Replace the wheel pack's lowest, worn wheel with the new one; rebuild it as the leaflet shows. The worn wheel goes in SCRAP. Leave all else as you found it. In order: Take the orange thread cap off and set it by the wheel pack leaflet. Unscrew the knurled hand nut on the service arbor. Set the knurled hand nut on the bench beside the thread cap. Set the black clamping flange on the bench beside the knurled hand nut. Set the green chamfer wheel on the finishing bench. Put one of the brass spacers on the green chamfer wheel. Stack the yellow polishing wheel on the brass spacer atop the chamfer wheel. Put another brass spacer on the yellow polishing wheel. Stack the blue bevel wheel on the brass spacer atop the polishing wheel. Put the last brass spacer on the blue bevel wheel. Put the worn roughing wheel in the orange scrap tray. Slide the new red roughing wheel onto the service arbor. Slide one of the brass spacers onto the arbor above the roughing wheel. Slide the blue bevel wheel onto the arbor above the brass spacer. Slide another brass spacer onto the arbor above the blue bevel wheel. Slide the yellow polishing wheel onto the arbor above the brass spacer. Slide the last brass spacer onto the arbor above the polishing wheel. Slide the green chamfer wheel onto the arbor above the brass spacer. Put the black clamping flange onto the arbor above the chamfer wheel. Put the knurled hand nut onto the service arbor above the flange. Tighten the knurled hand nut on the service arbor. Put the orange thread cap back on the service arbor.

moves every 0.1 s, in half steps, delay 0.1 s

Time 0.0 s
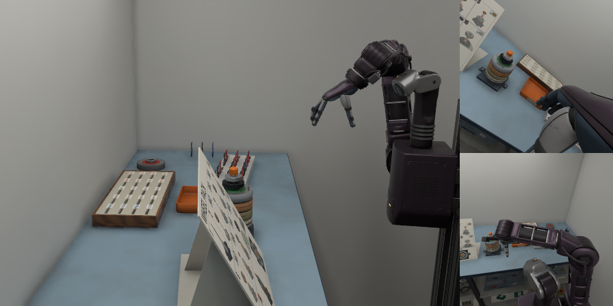C516 R571584620500600499401500515080t513490603i518589604m503590605r489590602l476588586e624548679

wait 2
Ri501500500r500491501l500498501
Rm501500500r500464495l502480506
Ri502500500m502500500r502447473l505455497
Rr502457456l506449473
Rl503468461
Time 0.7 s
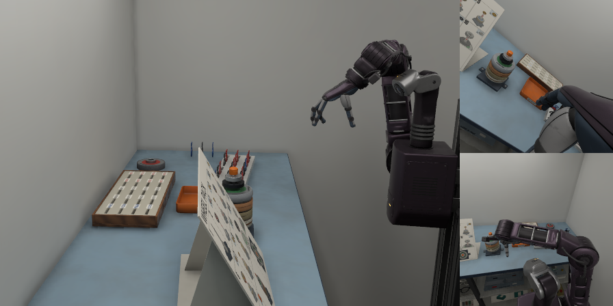C516 R572584620500600499401500515080t513490603i519589604m505590605r490543587l479553589e624548679

Rl502490471
Rl500500486
Rr500501496
R500498500r500500498l501500498
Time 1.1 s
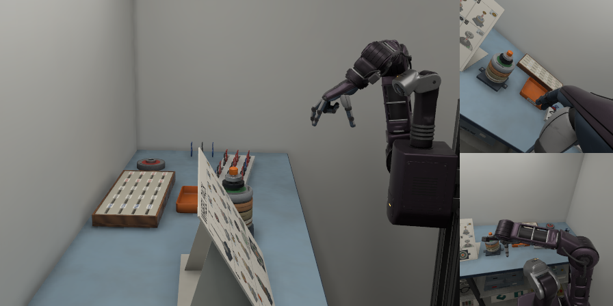C516 R571584620500600499401500515080t513489603i520589604m505590605r491533558l482532551e624548678

R500490500r500500498l500500499e500488500
R501476498r500500498e500476500
R499464497r500500499e500462500
R499454497e500456500
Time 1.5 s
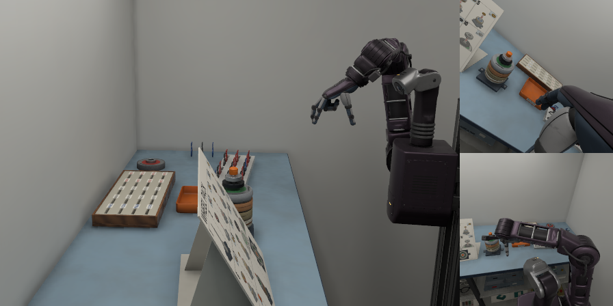C516 R572581620500600499401500515080t513489603i520589604m505590605r491533556l482532550e624544678

R498444499e498452499
R500442500e501452498
R500446500e501452498
R501452498e500452500
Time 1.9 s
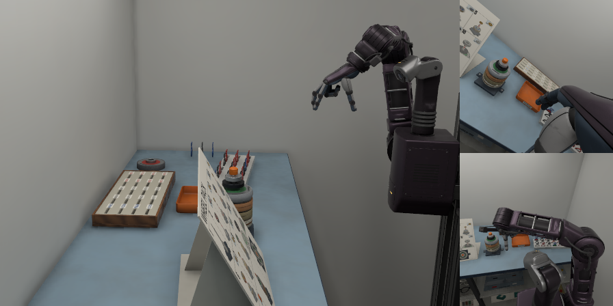C516 R571570620500600499401500515080t513489603i520589604m505590605r491533556l482532550e624535678

R501454498e500452500
R499452497e500452500
R498452499e501452498
R500454500e500452500
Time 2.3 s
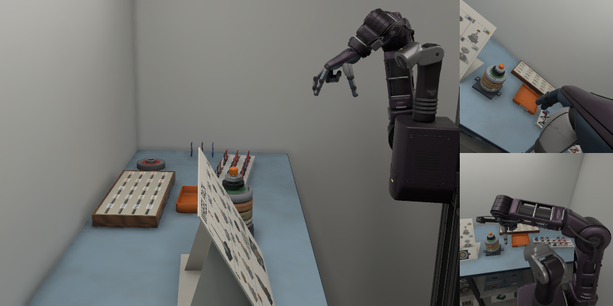C516 R572561620500600499401500515080t513489603i520589604m505590605r491533556l482532550e624526678

R500454500e499452502
R501454498e499452502
R499450497e501452498
R499452497e501452498
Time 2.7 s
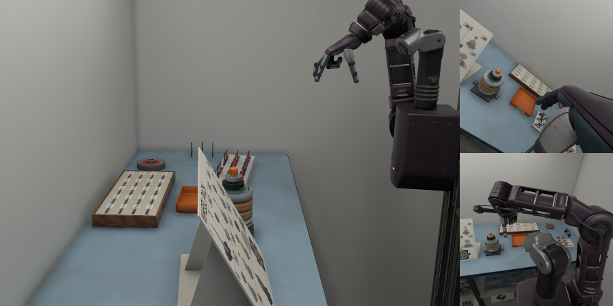C516 R572552620500600499401500515080t513489603i520589604m505590605r491533556l482532550e624516678

R500454500e500452500
R500454500e500452500
R500452500e500452500
R498452499e498452499
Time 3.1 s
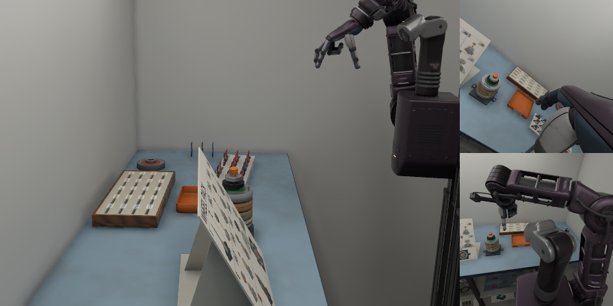C516 R571542620500600499401500515080t513489603i520589604m505590605r491533556l482532550e624507678

R501458498e499452502
R501466498e499452502
R501476498e500466500
R498488499e500484500
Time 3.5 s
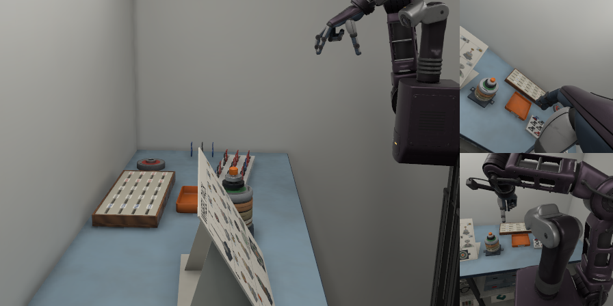C516 R572535620500600499401500515080t513489603i520589604m505590605r491533556l482532550e624499679

hold
hold
hold
hold
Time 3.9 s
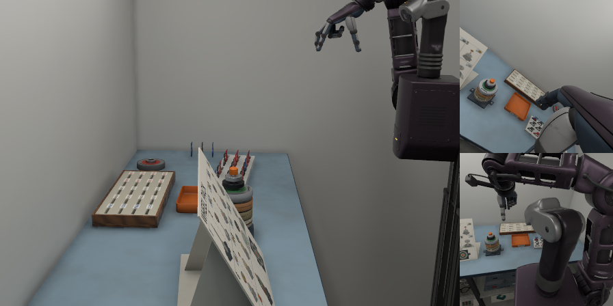C516 R571534620500600499401500515080t513489603i520589604m505590605r491533556l482532550e624498678

B500503500
B499510500
B498521499
B497533499
B496544499
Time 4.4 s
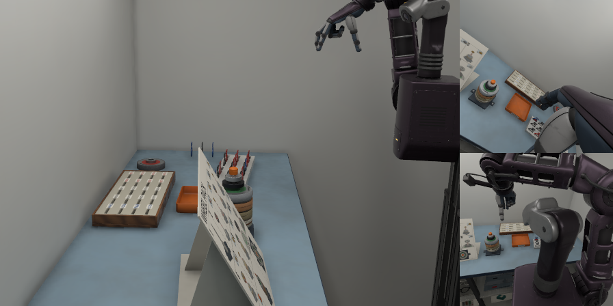C516 R571534616500600498401500515080t513489603i520589604m505590605r491533556l482532550e623498670

B495552499
B494560498
B494565498
B494568498
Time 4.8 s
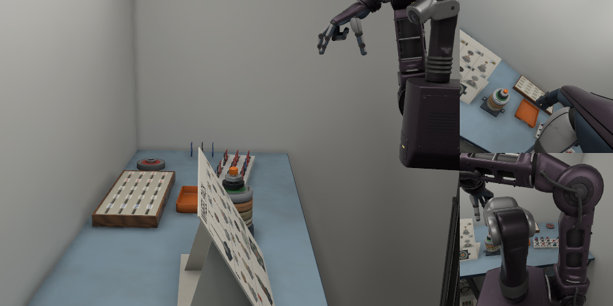C516 R570534592500600499401500516080t513489603i520589604m505590605r491533556l482532550e622498647

B494569498
B494569497
B494566498
B495560498
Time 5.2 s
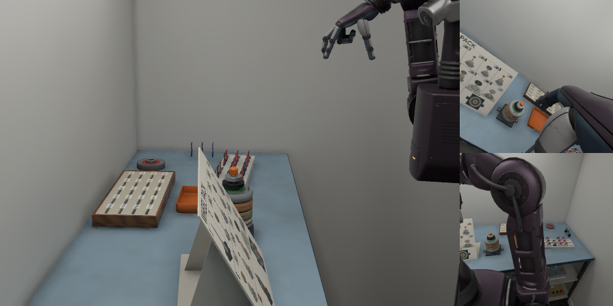C516 R567534564500600499401500517080t513489603i520589604m505590605r491533556l482532550e620498619

B495553499
B496544499
B497534499
B498524499
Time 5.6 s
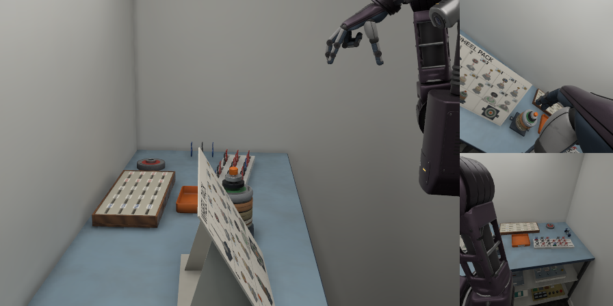C516 R566534542500600499401500517080t513489603i520589604m505590605r491533556l482532550e619498599

B499512499
hold
hold
hold
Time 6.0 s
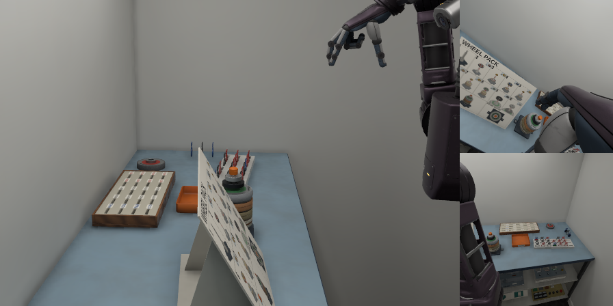C516 R565534539500600499401500517080t513489603i520589604m505590605r491533556l482532550e619498597

hold
hold
hold
R500502496495502497500
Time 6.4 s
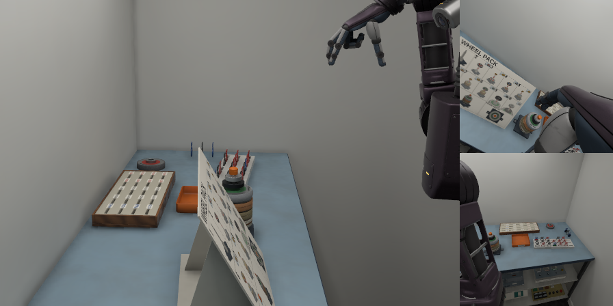C516 R565534539500600499401500517080t513489603i520589604m505590605r491533556l482532550e619498596

R499506488485504495500
R498510477470508488500e489502510
R495514463454514481500e482504514
R494514451438524473500e475506519
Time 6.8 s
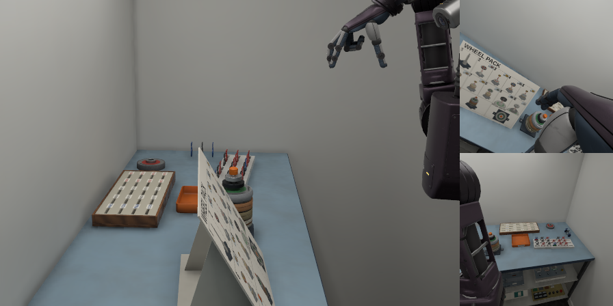C516 R565536534507598482403510521080t513489603i520589604m505590605r491533556l482532550e617499598

R492508441424532464500e468508525
R488496437409542453500e463510531
R479480435399554442500e459514536
R466464440389566426500e455518541
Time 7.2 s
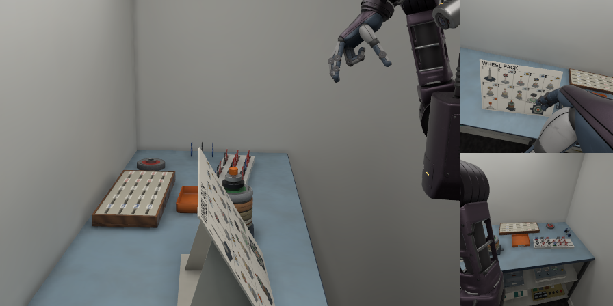C516 R563535521519568429419551528080t513489603i520589604m505590605r491533556l482532550e610501603

R445448452384578413500e450522541
R418438473380588398500e448526546
R386436502376596383500e445530547
R357450537373602370500
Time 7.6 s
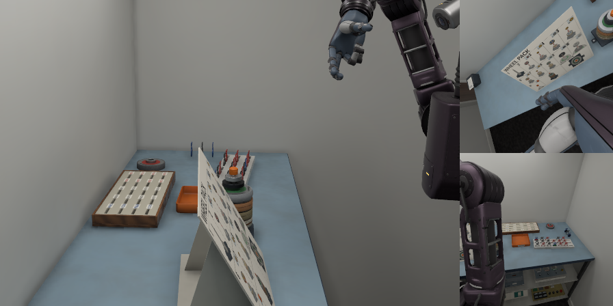C516 R551523514495502400471596503080t513489603i520589604m505590605r491533556l482532550e600505611

R332476576372608359500
R321516613371612351500
R322560644368614348500
R343602656372614354500
